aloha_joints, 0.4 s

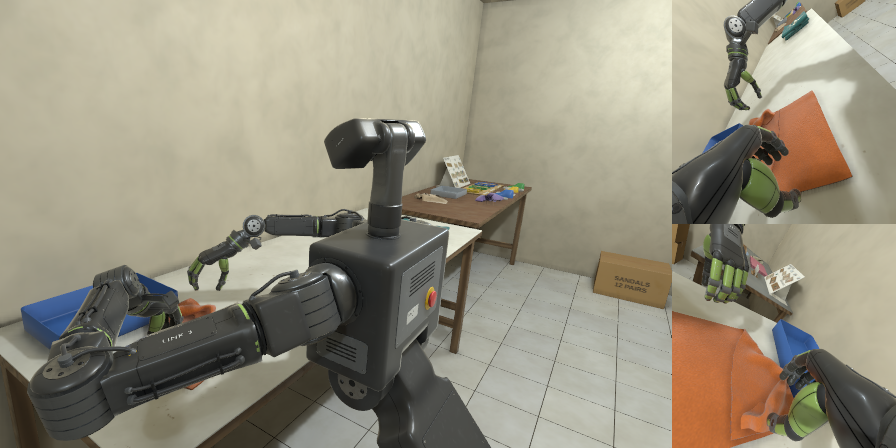R joints 80 31 -81 77 97 -44 -23, 600 -38 919, 11 19 -98, 47 85 22, 49, tips 15 15 124, 21 79 125, 4 79 125, -13 79 122, -28 82 109. L joints 66 63 -67 107 100 -58 -32, 457 199 906, 3 -6 -100, -37 93 -7, 49, tips 15 -15 124, 21 -79 125, 4 -79 125, -13 -80 122, -28 -82 109. Torso joints 375. Base. Camera -318 694 1438, 53 -81 -27, -83 -56 5
[1.160, 1.093, -1.176, 1.865, 1.744, -1.011, -0.550, 0.52, 0.015, -0.015, 0.124, 0.021, -0.079, 0.125, 0.004, -0.079, 0.125, -0.013, -0.080, 0.122, -0.028, -0.082, 0.109, 1.388, 0.540, -1.413, 1.342, 1.696, -0.769, -0.402, 0.51, 0.015, 0.015, 0.124, 0.021, 0.079, 0.125, 0.004, 0.079, 0.125, -0.013, 0.079, 0.122, -0.028, 0.082, 0.109, 0.375, 0.000, 0.000, 0.000]

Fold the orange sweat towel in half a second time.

[1.159, 1.094, -1.175, 1.867, 1.747, -1.012, -0.554, 0.52, 0.015, -0.015, 0.124, 0.021, -0.079, 0.125, 0.004, -0.079, 0.126, -0.013, -0.080, 0.122, -0.028, -0.081, 0.109, 1.392, 0.546, -1.410, 1.351, 1.705, -0.787, -0.410, 0.52, 0.015, 0.015, 0.124, 0.021, 0.079, 0.125, 0.004, 0.079, 0.125, -0.013, 0.080, 0.122, -0.028, 0.082, 0.109, 0.375, 0.000, 0.000, 0.000]
